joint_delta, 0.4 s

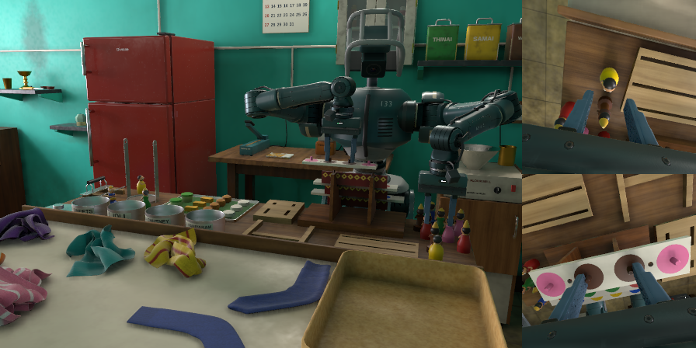R joints 99 23 -81 102 -79 101 -98, 405 -44 226, 1 0 -100, -1 -100 0, 65. L joints 104 35 -116 75 106 -77 34, 560 239 111, 0 0 -100, -2 -100 0, 44. Torso joints 328. Base. Camera 1738 170 475, -92 -32 -22, -33 94 1

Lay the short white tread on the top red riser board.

R502438486497501473551490 B500500500
